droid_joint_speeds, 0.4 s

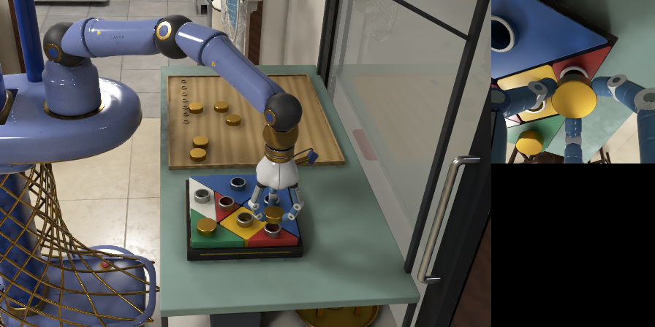R joints 30 68 -38 43 36 77 38, 527 -435 950, 0 0 -100, -7 -100 0, 39, tips 0 -26 146, 25 14 146, -23 14 146. Torso joints 585. Base. Camera 311 -1436 1796, 12 81 -58, 99 -11 5

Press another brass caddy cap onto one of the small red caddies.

[-0.01, 0.04, 0.03, 0.08, 0.02, -0.13, -0.03, 0.83, 0.000, 0.000, 0.000, 0.000, 0.000, 0.000, 0.000, 0.000, 0.000, 0.000, 0.000, 0.000, 0.000]
